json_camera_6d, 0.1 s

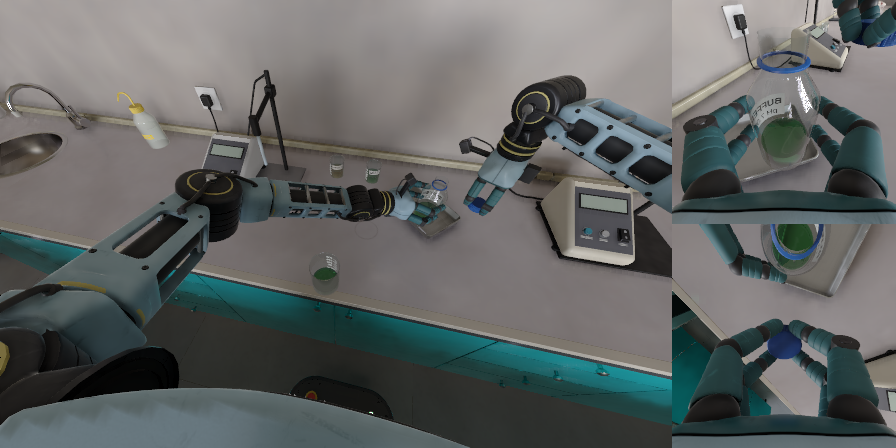R 322 -48 533, 0 62 79, 66 -59 47, 4, tips 20 -8 129, 19 12 130, -19 15 130, -19 -15 130. L 253 -60 634, 92 -6 38, 27 79 -54, 59, tips 19 36 131, 19 -38 131, -19 -38 131, -19 38 131. Camera 579, 0 -62 -79
{"right": {"position": [0.322, -0.048, 0.533], "rotation": [-0.753, -0.515, 0.408, 0.657, -0.592, 0.466], "gripper": 0.004, "thumb": [0.020, -0.008, 0.129], "index": [0.019, 0.012, 0.130], "middle": [-0.019, 0.015, 0.130], "ring": [-0.019, -0.015, 0.130]}, "left": {"position": [0.253, -0.060, 0.634], "rotation": [0.269, -0.604, -0.750, 0.273, 0.794, -0.542], "gripper": 0.059, "thumb": [0.019, 0.036, 0.131], "index": [0.019, -0.038, 0.131], "middle": [-0.019, -0.038, 0.131], "ring": [-0.019, 0.038, 0.131]}}

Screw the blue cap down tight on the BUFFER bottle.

{"right": {"position": [0.313, -0.064, 0.545], "rotation": [-0.803, -0.468, 0.370, 0.596, -0.630, 0.497], "gripper": 0.000, "thumb": [0.019, 0.009, 0.119], "index": [0.019, -0.016, 0.113], "middle": [-0.019, -0.016, 0.113], "ring": [-0.019, 0.017, 0.112]}, "left": {"position": [0.281, -0.053, 0.655], "rotation": [0.264, -0.646, -0.716, 0.286, 0.761, -0.582], "gripper": 0.044, "thumb": [0.019, 0.011, 0.125], "index": [0.019, 0.002, 0.119], "middle": [-0.019, 0.002, 0.119], "ring": [-0.019, -0.001, 0.119]}}
